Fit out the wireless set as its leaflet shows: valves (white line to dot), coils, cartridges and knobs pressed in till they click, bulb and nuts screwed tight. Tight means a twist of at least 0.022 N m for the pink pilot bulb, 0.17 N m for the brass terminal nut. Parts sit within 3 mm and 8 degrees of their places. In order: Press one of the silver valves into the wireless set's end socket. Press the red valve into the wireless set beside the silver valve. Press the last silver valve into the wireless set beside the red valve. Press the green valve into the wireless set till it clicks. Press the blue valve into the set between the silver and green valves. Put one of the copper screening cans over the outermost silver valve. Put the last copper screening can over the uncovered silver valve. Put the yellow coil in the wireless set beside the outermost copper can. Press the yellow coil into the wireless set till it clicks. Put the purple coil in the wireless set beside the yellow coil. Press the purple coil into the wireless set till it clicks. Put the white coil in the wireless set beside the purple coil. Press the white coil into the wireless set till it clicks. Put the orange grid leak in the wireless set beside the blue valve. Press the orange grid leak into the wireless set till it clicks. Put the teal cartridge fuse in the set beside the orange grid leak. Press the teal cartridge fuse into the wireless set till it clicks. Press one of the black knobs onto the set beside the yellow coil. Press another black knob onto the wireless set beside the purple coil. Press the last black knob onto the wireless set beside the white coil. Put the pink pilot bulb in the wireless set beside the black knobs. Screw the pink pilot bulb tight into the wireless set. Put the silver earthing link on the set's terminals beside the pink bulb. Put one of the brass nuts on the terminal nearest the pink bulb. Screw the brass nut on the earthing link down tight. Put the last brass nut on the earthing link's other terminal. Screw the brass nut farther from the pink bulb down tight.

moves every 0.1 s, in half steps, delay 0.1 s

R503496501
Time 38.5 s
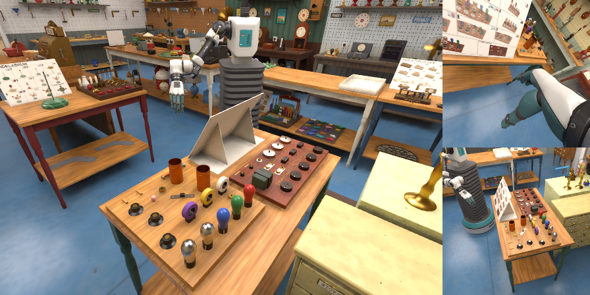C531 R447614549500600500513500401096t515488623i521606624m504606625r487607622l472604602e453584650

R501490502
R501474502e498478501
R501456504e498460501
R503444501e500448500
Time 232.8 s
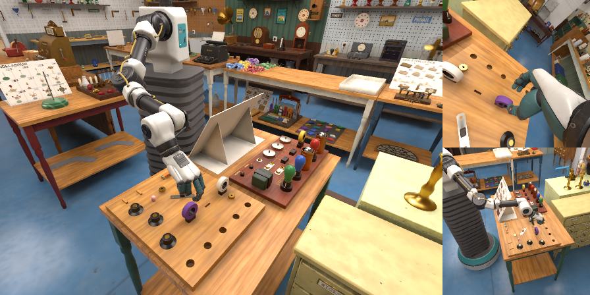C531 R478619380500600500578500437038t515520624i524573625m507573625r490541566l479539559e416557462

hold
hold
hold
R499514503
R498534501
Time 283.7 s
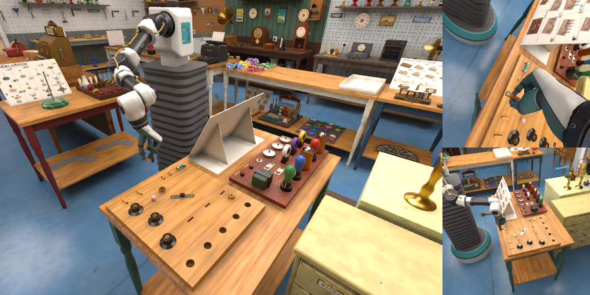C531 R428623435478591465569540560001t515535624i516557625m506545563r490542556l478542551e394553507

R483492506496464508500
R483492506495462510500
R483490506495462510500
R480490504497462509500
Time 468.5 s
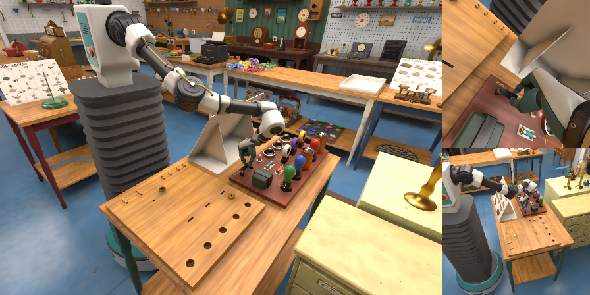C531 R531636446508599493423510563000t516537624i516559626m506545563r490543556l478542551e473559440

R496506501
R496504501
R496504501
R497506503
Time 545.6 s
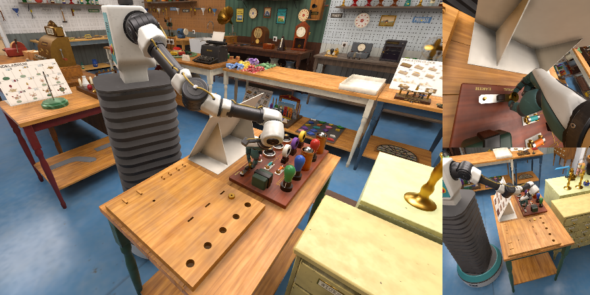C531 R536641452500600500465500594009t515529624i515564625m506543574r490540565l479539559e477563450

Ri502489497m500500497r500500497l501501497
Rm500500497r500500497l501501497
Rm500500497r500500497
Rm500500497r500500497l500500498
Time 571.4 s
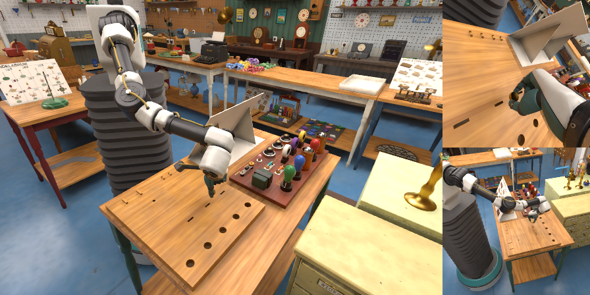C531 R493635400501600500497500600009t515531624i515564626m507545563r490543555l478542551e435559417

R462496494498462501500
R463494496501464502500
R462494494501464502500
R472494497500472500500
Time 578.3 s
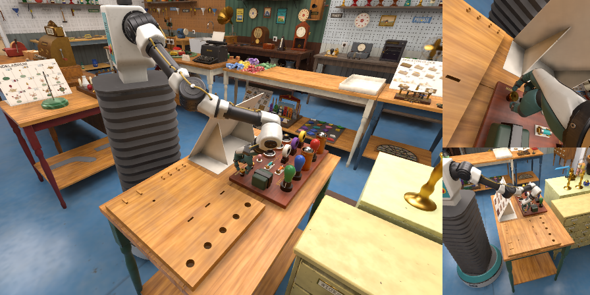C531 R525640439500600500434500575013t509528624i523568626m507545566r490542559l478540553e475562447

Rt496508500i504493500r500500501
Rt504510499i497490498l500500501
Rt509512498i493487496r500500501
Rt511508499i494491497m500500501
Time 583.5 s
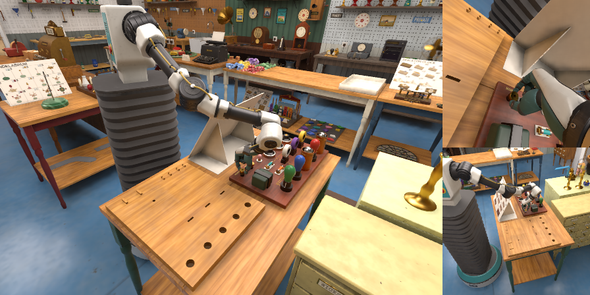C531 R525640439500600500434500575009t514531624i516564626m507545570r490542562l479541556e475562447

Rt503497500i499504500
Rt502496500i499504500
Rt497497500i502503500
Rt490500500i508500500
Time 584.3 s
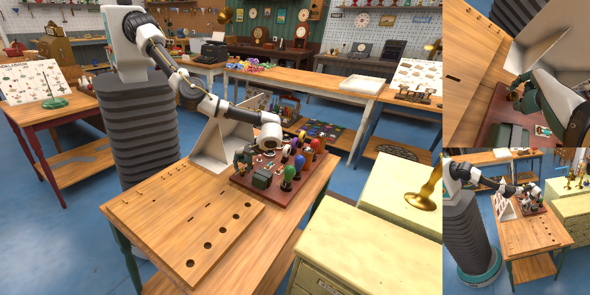C531 R525640439500600500434500575008t501532624i530564626m507545570r490542562l479541556e475562447

Rt509513499i494488497
Rt509512498i493488496
Rt511508499i495491497
Rt511508498i495491497
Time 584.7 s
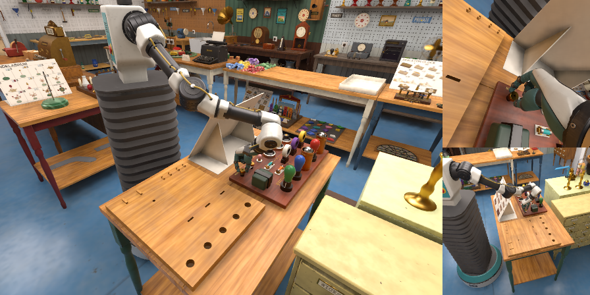C531 R525640439500600500434500575001t503536625i527560626m507545570r490542562l479541556e475562447

Ri495491497
Rt512509497i494491496
Rt512510497i493491496
Rt513511496
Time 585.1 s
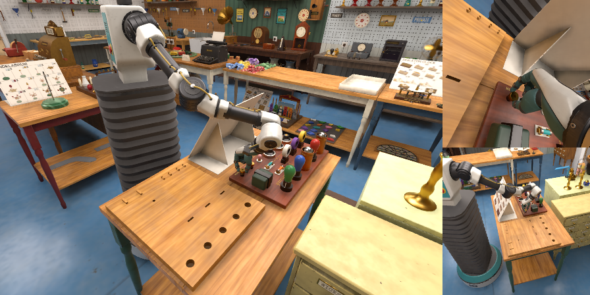C531 R525640439500600500434500575006t507533625i523562626m507545570r490542562l479541556e475562447

Ri495488496
Rt510514495
hold
Rt503499499i499502500
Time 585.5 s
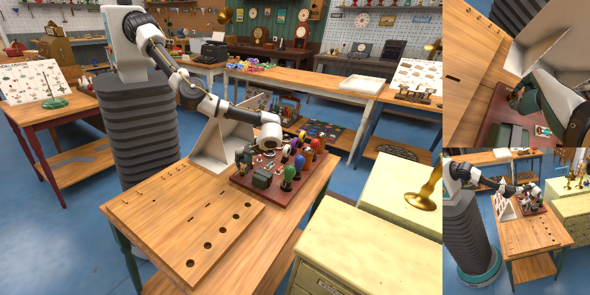C531 R525640439500600500434500575009t516531625i515564626m507545570r490542562l479541556e475562447

Rt501496500i499505500
Rt499496500i500504500
Rt493498500i506502500
Rt487502500i512498500
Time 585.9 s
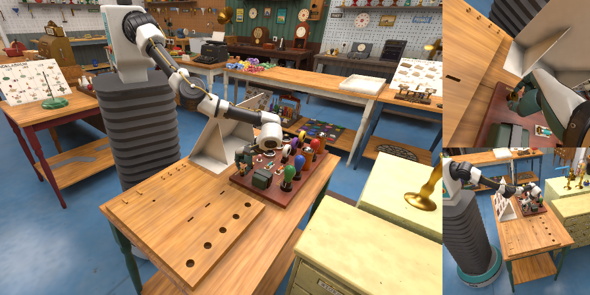C531 R525640439500600500434500575015t516527624i515569626m507545570r490542562l479541556e475562447

Rt485506500i514494500
Rt490508500i509493500
Rt499509499i502491499
Rt507512499i496489498
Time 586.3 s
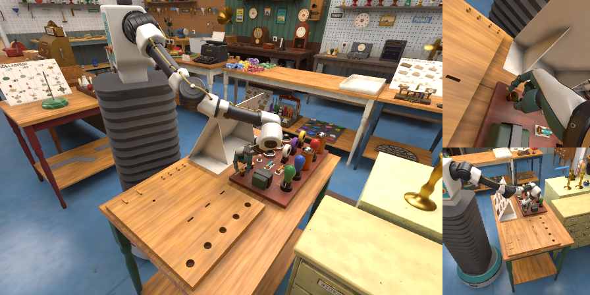C531 R525640439500600500434500575006t501533624i530562626m507545570r490542562l479541556e475562447

Rt510512498i494488496
Rt510508499i494491497
Rt510508499
Rt511508498i494491497
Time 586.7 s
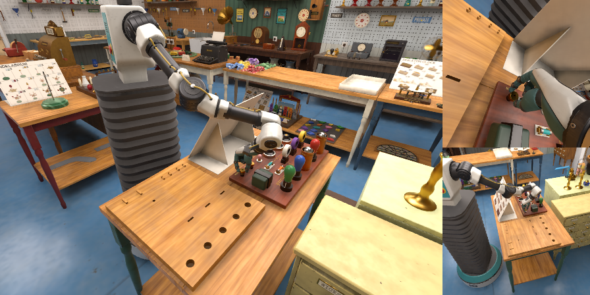C531 R525640439500600500434500575002t504536624i527560626m507545570r490542562l479541556e475562447

Rt511509497i494491496
Rt512510497i494491496
Rt512511496i494490496
Rt512512496i495489496
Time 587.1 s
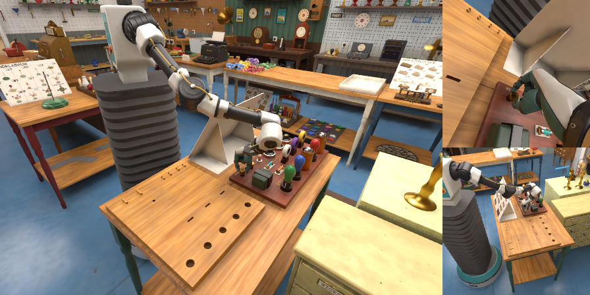C531 R525640439500600500434500575007t507533624i522563626m507545570r490542562l479541556e475562447

Rt511513496i496488496
Rt509514496
Rt504500500i498501500
Rt503497499i499504500
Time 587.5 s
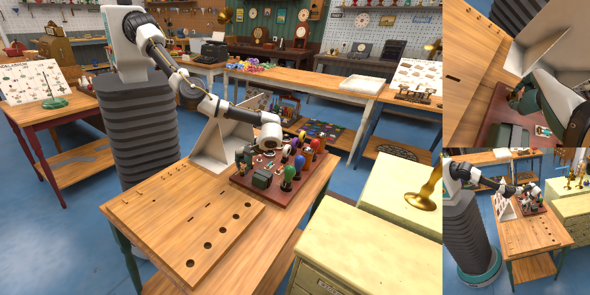C531 R525640439500600500434500575009t516531625i515565626m507545570r490542562l479541556e475562447

Rt501496499i499504500
Rt496497500i503503500
Rt489500500i510500500
Rt485505500i514495500
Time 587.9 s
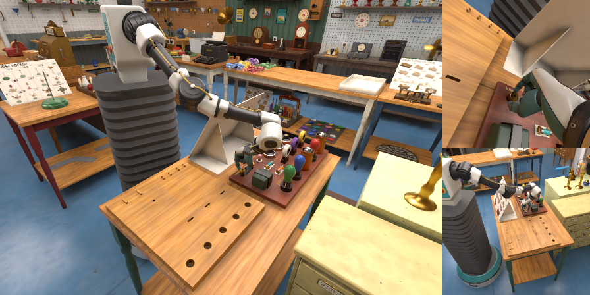C531 R525640439500600500434500575015t515527624i517569626m507545570r490542562l479541556e475562447

Rt487508500i512493500
Rt495509500i505492499
Rt504511499i498490498
Rt510512498i494488497
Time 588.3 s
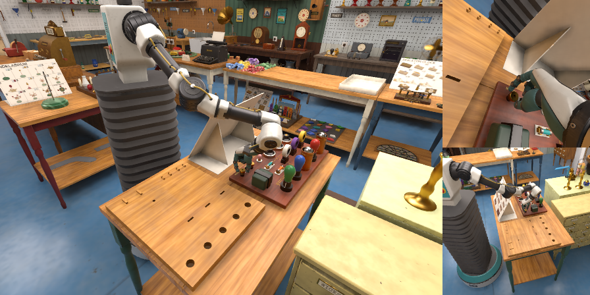C531 R525640439500600500434500575003t501535624i530561625m507545570r490542562l479541556e475562447

Rt511508499i494491498
hold
Rt511508499i495491497
Rt511509498i494491496
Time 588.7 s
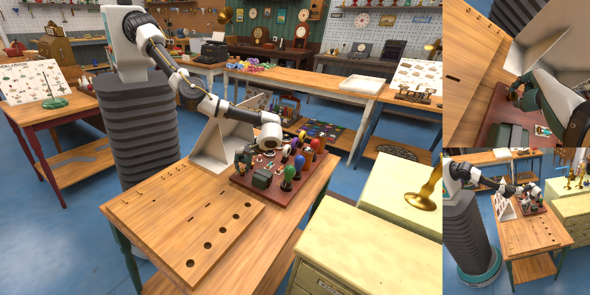C531 R525640439500600500434500575002t504535625i527560626m507545570r490542562l479541556e475562447

Rt512509497i494491496
Rt513510496i494490496
Ri494489496
R497496503t511513496i495488496
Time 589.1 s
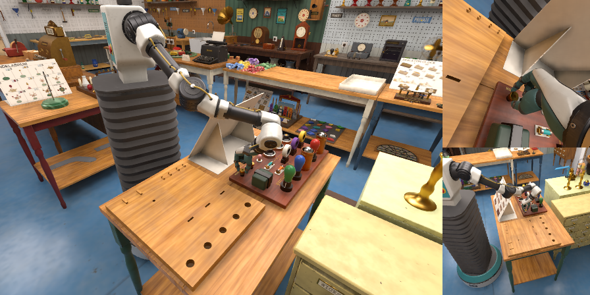C531 R525640439500600500434500575007t510532625i521563626m507545570r490542562l479541556e475562447

hold
Rt505501500i498500500
Rt503498499i499503500
Rt502496499i499505500
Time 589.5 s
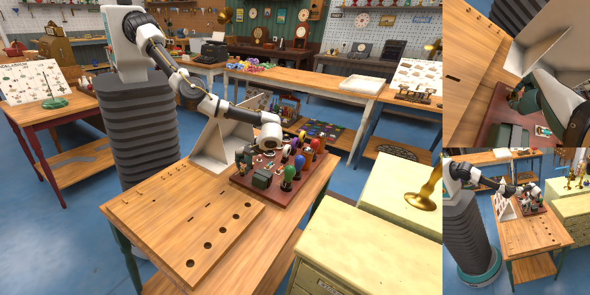C531 R525640439500600500434500575010t516530625i515565626m507545570r490542562l479541556e475562447

Rt498497499i501503499
Rt492499500i507501500
Rt486503500i512497500
Rt485507500i513494500
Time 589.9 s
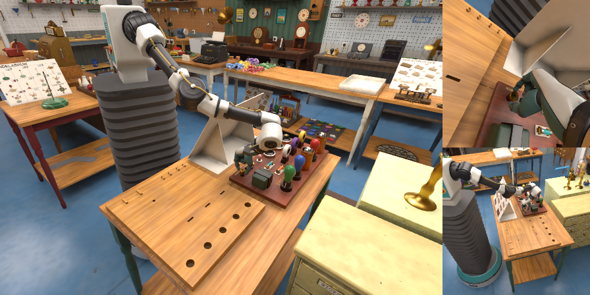C531 R525640439500600500434500575015t512527624i520569626m507545570r490542562l479541556e475562447

Rt492508500i508493500
Rt501510500i501491499
Rt508512499i495488497
Rt510512498i494488496
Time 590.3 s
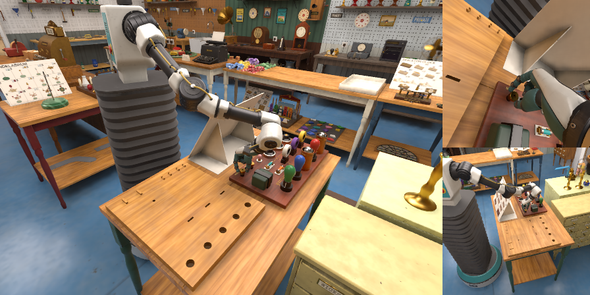C531 R525640439500600500434500575001t502536624i530560626m507545570r490542562l479541556e475562447

Rt511508499i495491497
Ri495491497
Rt511508498i494491497
Rt512508497i494491496
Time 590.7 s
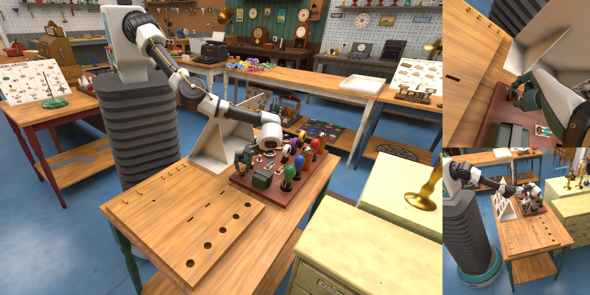C531 R525640439500600500434500575002t504536625i527560626m507545570r490542562l479541556e475562447

Rt512509496i493491496
Rt513511496i494490496
Rt512512496i495489496
Ri496488496
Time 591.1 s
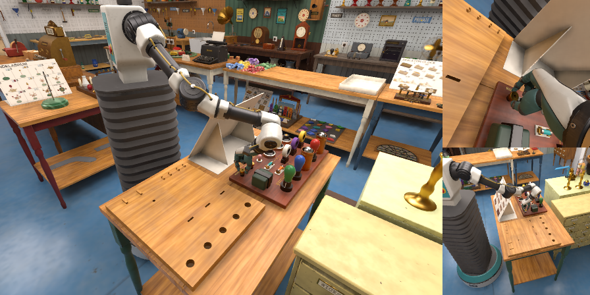C531 R525640439500600500434500575008t511531624i520564626m507545570r490542562l479541556e475562448

Rt508514496
Rt503499499i498502500
Rt502496499i499505500
Rt500496500i500504500
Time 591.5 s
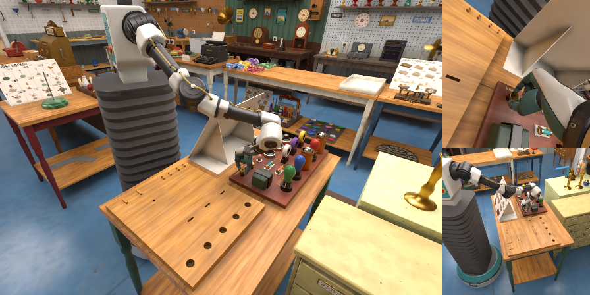C531 R525640439500600500434500575011t517530624i515566626m507545570r490542562l479541556e475562448

Rt495498500i505502500
Rt488502500i511499500
Rt485506500i514495500
Rt488508500i510493500
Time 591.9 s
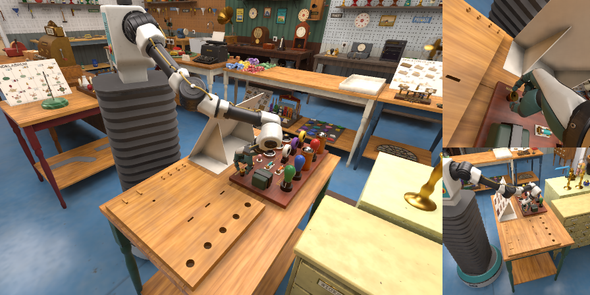C531 R525640439500600500434500575013t508528624i523568626m507545570r490542562l479541556e475562447

Rt497509500i504492499
Rt505511499i496489498
Rt510512498i494487497
Rt511508499i494491498
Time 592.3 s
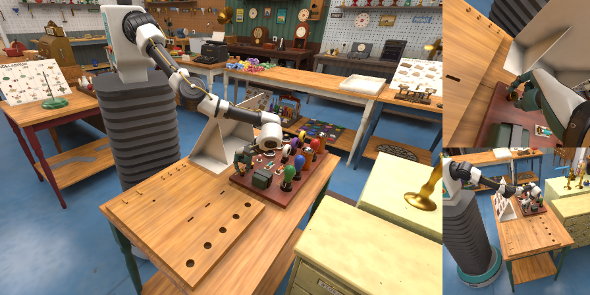C531 R525640439500600500434500575001t502536624i529560625m507545570r490542562l479541556e475562447

Rt511508499i495491497
Rt511508498i495491496
Rt511509497i494491496
Rt512510497i494491496
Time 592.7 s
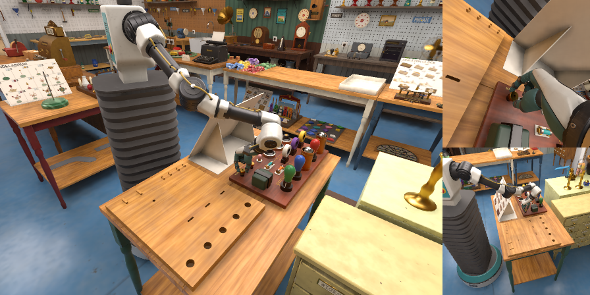C531 R525640439500600500434500575003t505535624i526561626m507545570r490542562l479541556e475562447

Rt513511496i494490496
Rt512512496i494489496
Rt511513496
hold
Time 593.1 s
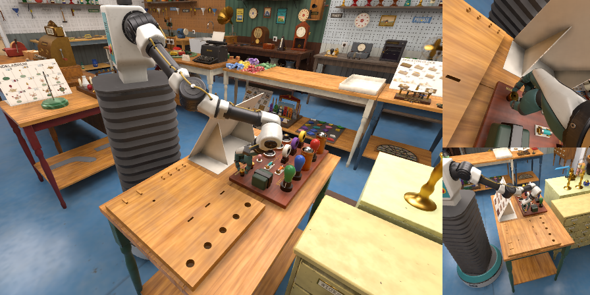C531 R525640439500600500434500575009t512531625i518564626m507545570r490542562l479541556e475562448

Rt504500499i498501500
Rt502497499i498504500
Rt502496499i499504500
Rt497497500i502503500
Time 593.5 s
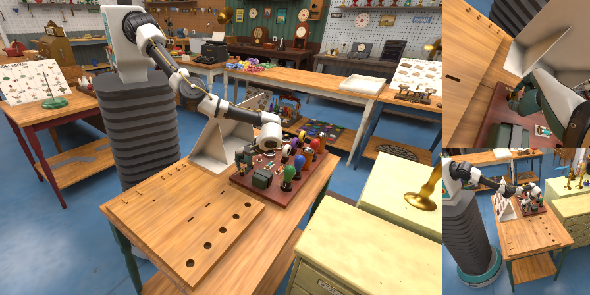C531 R525640439500600500434500575012t517529624i515567626m507545570r490542562l479541556e475562447

Rt491500500i509500500
Rt485504500i513496500
Rt486507500i513493500
Rt493508500i506493499
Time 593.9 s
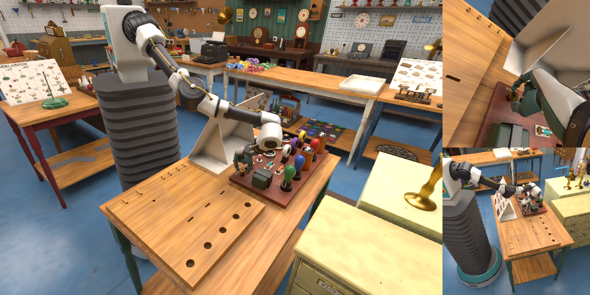C531 R525640439500600500434500575012t505529624i526566626m507545570r490542562l479541556e475562447

Rt502510499i499491498
Rt509513499i494488497
Rt510512498i494488497
Rt511508499i495491498
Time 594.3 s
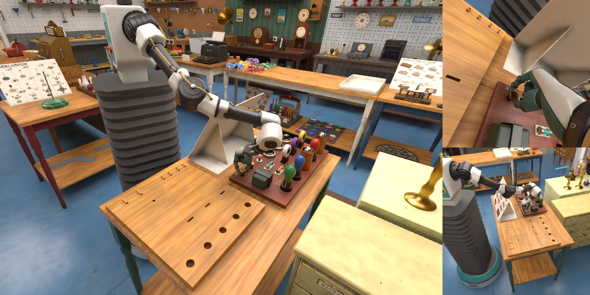C531 R525640439500600500434500575001t503536624i528559625m507545570r490542562l479541556e475562447

Ri495491497
Rt511508498i494491496
Rt512509497i494491496
Rt513510497i494490496
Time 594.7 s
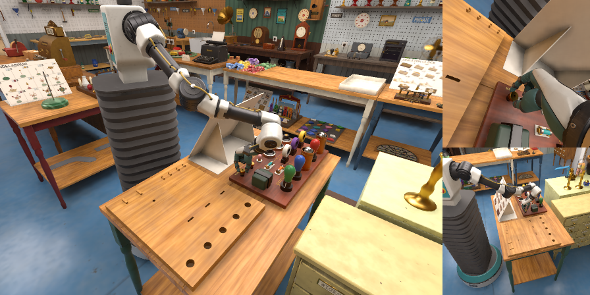C531 R525640439500600500434500575004t505534624i525561626m507545570r490542562l479541556e475562447

Rt512511496i494490496
Rt512513496i495489496
hold
hold
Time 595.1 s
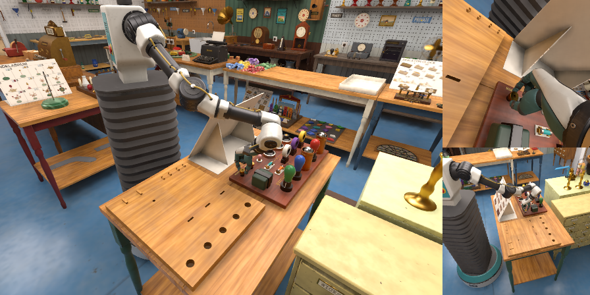C531 R525640439500600500434500575009t513531625i517564626m507545570r490542562l479541556e475562447

Rt503499499i498502500
Rt502496499i498505500
Rt500496499i500504500
Rt494498500i506502500
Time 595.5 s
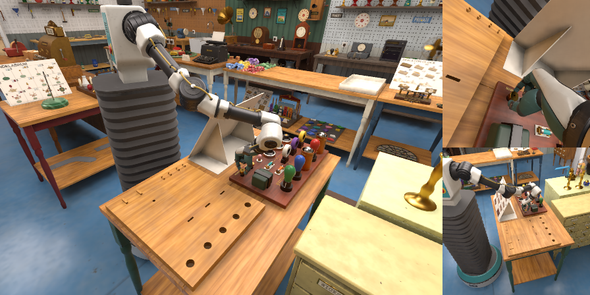C531 R525640439500600500434500575013t517528624i515568626m507545570r490542562l479541556e475562447

Rt487502500i512498500
Rt485506500i514494500
R496496501t490508500i509493500
Rt499509500i502491499
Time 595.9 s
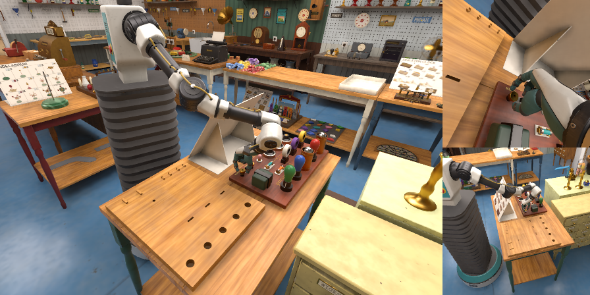C531 R525640439500600500434500575009t502531624i529565626m507545570r490542562l479541556e475562447

Rt506512499i495489497
Rt509512498i493488496
Rt511508499i495491497
Ri495491498
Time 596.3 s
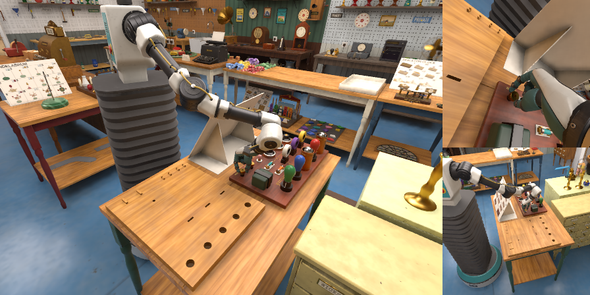C531 R525640439500600500434500575001t503536624i528560625m507545570r490542562l479541556e475562448

Rt511508498i495491497
Rt511509497i494491496
Rt512510497i494490496
Rt512511496i494490496
